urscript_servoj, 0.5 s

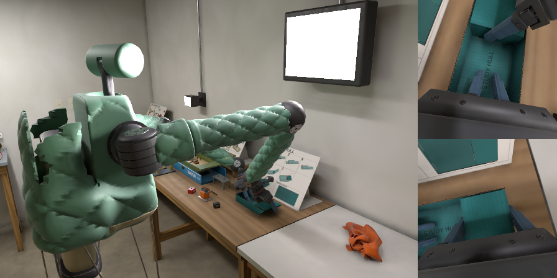R joints 98 11 -139 98 51 -50 -70, 800 -7 29, 50 -7 -86, 1 -100 8, 86. L joints 72 43 -102 91 -73 41 -57, 787 129 17, 1 -58 -81, -100 -2 0, 21. Torso joints 845. Base. Camera -207 -1162 832, 48 83 -27, 86 -51 -4
servoj([1.7177, 0.1897, -2.4318, 1.7124, 0.8983, -0.8683, -1.2218]) # right
rq_move(56) # right
servoj([1.2653, 0.7491, -1.7832, 1.5821, -1.2715, 0.7161, -0.9864]) # left
rq_move(205) # left
set_torso([0.845])
set_base([0.000, 0.000, 0.0000])

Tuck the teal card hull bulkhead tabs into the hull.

servoj([1.6952, 0.2136, -2.4037, 1.7093, 0.8845, -0.8838, -1.2439]) # right
rq_move(67) # right
servoj([1.2642, 0.7442, -1.7901, 1.5778, -1.2787, 0.7160, -0.9805]) # left
set_torso([0.842])
set_base([0.000, 0.000, -0.0004])
